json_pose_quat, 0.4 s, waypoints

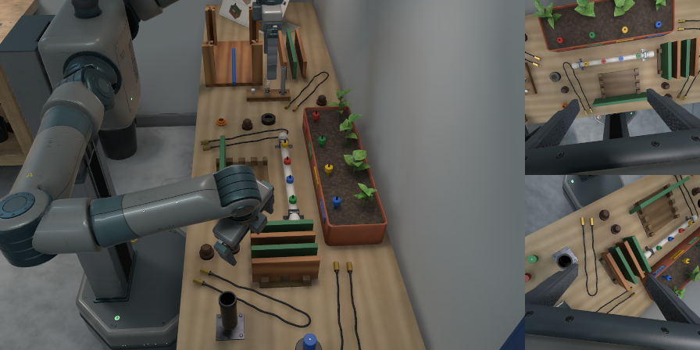R 445 -531 287, 8 40 -91, 61 70 36, 128. L 520 -57 437, 0 0 -100, 0 -100 0, 128. Base. Camera 438 -1171 1055, 4 73 -68, 100 -6 0
{"right": {"position": [0.445, -0.531, 0.287], "rotation": [0.031, -0.324, -0.923, -0.207], "gripper": 0.128}, "left": {"position": [0.520, -0.057, 0.437], "rotation": [0.001, -1.000, -0.001, 0.000], "gripper": 0.128}, "base": [0.000, 0.000, 0.000]}

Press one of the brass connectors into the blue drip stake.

{"right": {"position": [0.538, -0.508, 0.210], "rotation": [0.143, -0.523, -0.783, -0.304]}, "left": {"rotation": [0.001, -1.000, -0.001, 0.001]}}
